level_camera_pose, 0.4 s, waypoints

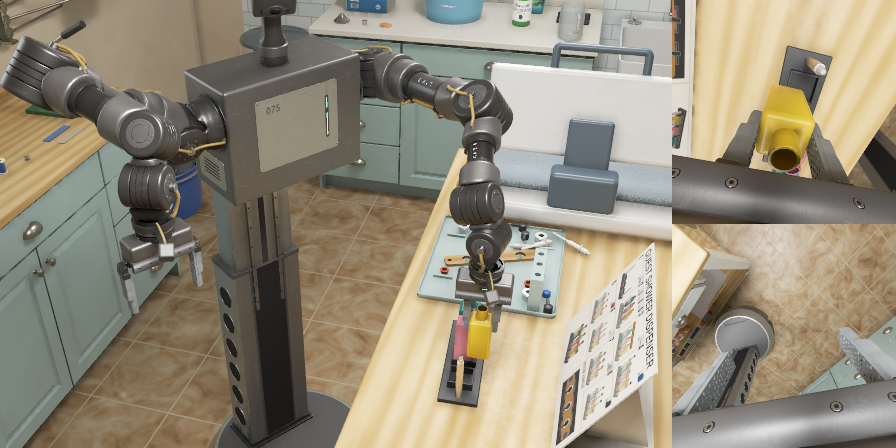R -314 823 1102, 0 100 0, -80 0 -60, 110. L 271 1060 1287, 0 100 1, -97 0 25, 45. Base. Camera 1230, -1 53 85, 100 3 0
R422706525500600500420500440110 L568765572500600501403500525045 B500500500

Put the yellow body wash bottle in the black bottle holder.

R421706525 L560780572500600501403500525034
